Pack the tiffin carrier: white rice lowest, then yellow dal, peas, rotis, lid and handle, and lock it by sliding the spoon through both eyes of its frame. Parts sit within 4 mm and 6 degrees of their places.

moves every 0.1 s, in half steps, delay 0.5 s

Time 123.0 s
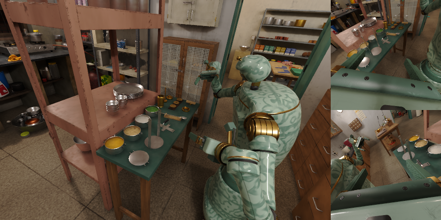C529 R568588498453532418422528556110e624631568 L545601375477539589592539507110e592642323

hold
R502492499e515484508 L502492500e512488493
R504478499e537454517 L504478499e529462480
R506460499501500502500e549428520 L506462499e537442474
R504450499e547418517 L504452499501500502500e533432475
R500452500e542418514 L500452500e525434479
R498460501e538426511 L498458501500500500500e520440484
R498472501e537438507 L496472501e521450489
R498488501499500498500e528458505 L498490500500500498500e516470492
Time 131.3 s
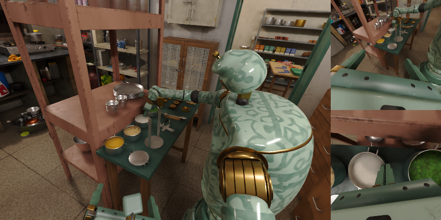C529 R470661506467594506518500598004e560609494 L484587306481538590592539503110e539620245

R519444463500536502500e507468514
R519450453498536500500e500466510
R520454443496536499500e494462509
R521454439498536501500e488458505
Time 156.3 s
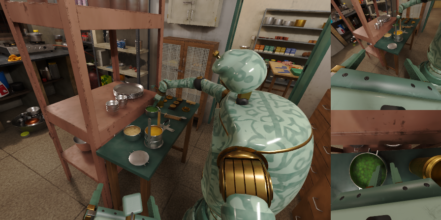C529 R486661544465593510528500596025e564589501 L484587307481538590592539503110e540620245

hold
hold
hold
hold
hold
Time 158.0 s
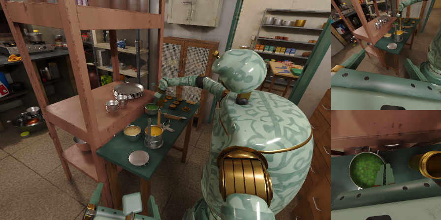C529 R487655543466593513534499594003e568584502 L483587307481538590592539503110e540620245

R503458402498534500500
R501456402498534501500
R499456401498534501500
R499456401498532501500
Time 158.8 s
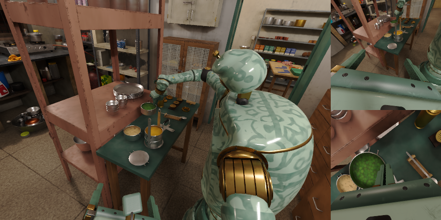C529 R489634502477593529578499563003e571573503 L484587307481538590592539503110e540620245

R495458400498532501500
R494458402498532501500
R494460406498530500500
R493468424500524502500
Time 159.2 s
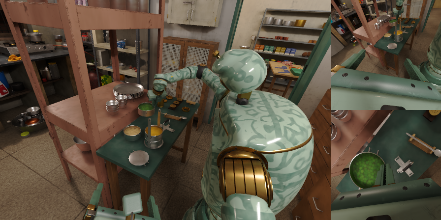C529 R489625481485593534591500541003e559566498 L484587307481538590592539503110e540620245

R498478448500516502500
R500486475
hold
R500498500500500502500
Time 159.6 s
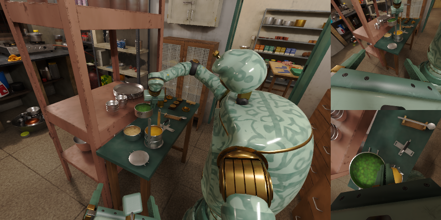C529 R488617459494593536598499517003e544559488 L484587307481538590592539503110e540620245

hold
R504496499
R524496504500502502500
R543494508
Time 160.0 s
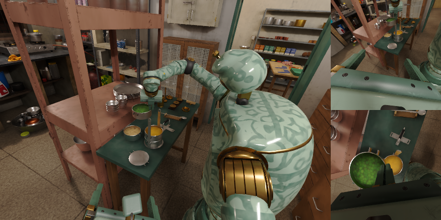C529 R487612448499593537600499505003e536556481 L484587306481538590592539503110e540620245

R554494505500502502500
R558496497
R555498486
R548502481
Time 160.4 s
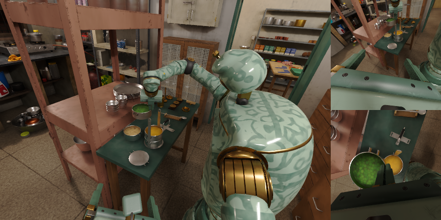C529 R487612448499593536600499505003e537556481 L483587306481538590592539503110e540620245

R532512485
R517522490
R507528496
R502532499
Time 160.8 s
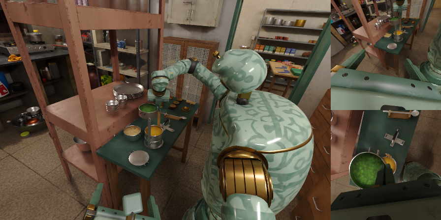C529 R498612449499593536600500503003e543556486 L484587307481538590592539503110e540620245

R500546500
R498562500502502500500
R500566500
R500562500
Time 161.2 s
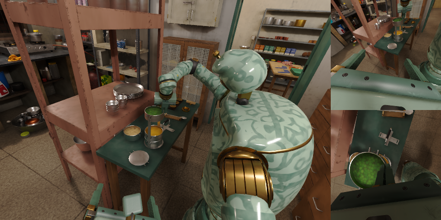C529 R505615445499593536600500503003e543558487 L484587306481538590592539503110e540620245

R500546500
R500528500
R500516500
R502514500
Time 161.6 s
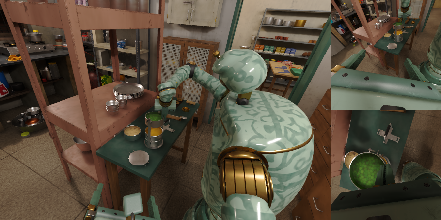C529 R505625445499593537600500503004e541564488 L484587306481538590592539503110e540620245

hold
R500504500
hold
hold
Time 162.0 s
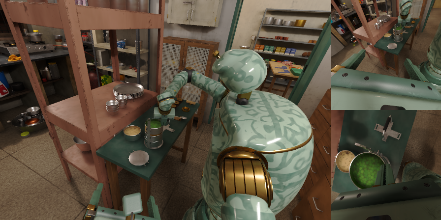C529 R505636445499593537600500503003e539571488 L484587307481538590592539503110e540620245

R501506502500500500517
hold
hold
hold
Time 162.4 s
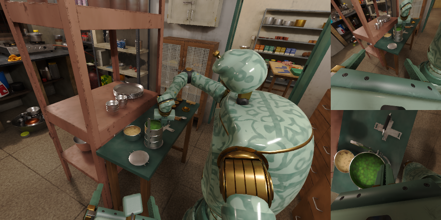C529 R505638445499593537600500503003e539572488 L484587306481538590592539503110e540620245

hold
hold
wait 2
R500474500
R500448500500498500500
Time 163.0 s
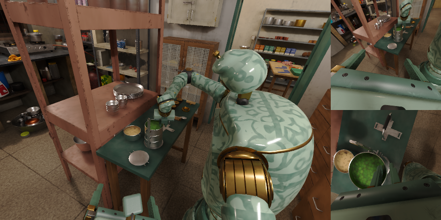C529 R505638445499593537600500503020e539572488 L484587306481538590592539503110e540620245

R500428502500484500500
R497420503500470500500
R490424506500464498500
R479434511500462498505
R470448515500462498500
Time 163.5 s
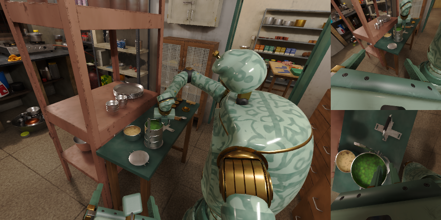C529 R505635445499593537600500503020e539571488 L483587307481538590592539503110e540620245

R462458520500464500500
R453470526500464500500
R446480530500464500500
R436492534500464500500
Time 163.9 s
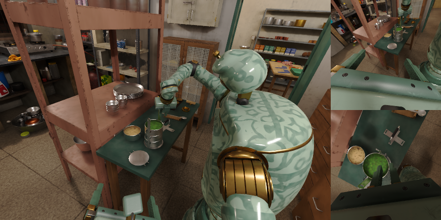C529 R503619446491593535597500525020e544561489 L484587306481538590592539503110e540620245

R430500537500462500500
R428510536500462500500
R430518537500462500500
R434526534500462500500
